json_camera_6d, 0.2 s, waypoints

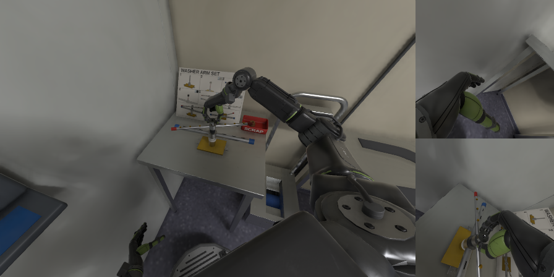R 22 -82 625, 0 71 71, -93 -27 27, 22, tips 16 28 124, 24 66 125, 6 65 125, -11 43 56, -22 42 51. L -244 414 617, 48 -27 84, 88 14 -46, 96, tips 15 12 123, 21 -106 124, 4 -106 125, -13 -107 122, -28 -104 102. Base. Head -24 45. Camera 1415, 0 -70 -71
{"right": {"position": [0.022, -0.082, 0.625], "rotation": [-0.377, 0.656, -0.654, -0.926, -0.266, 0.268], "gripper": 0.022, "thumb": [0.016, 0.028, 0.124], "index": [0.024, 0.066, 0.125], "middle": [0.006, 0.065, 0.125], "ring": [-0.011, 0.043, 0.056], "little": [-0.022, 0.042, 0.051]}, "left": {"position": [-0.244, 0.414, 0.617], "rotation": [-0.005, -0.954, -0.299, 0.878, 0.140, -0.458], "gripper": 0.096, "thumb": [0.015, 0.012, 0.123], "index": [0.021, -0.106, 0.124], "middle": [0.004, -0.106, 0.125], "ring": [-0.013, -0.107, 0.122], "little": [-0.028, -0.104, 0.102]}, "base": [0.000, 0.000, 0.000], "head": [-0.427, 0.792]}

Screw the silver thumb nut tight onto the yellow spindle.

{"right": {"position": [0.024, -0.088, 0.622], "rotation": [-0.381, 0.651, -0.656, -0.925, -0.267, 0.272], "gripper": 0.008, "thumb": [0.016, 0.042, 0.121], "index": [0.023, 0.060, 0.124], "middle": [0.006, 0.060, 0.123], "ring": [-0.011, 0.043, 0.056], "little": [-0.021, 0.040, 0.051]}, "left": {"position": [-0.244, 0.414, 0.617], "rotation": [-0.010, -0.951, -0.309, 0.878, 0.139, -0.458], "gripper": 0.096, "thumb": [0.015, 0.012, 0.123], "index": [0.021, -0.106, 0.124], "middle": [0.004, -0.106, 0.125], "ring": [-0.013, -0.107, 0.122], "little": [-0.028, -0.104, 0.102]}, "base": [0.000, 0.000, 0.001], "head": [-0.425, 0.791]}
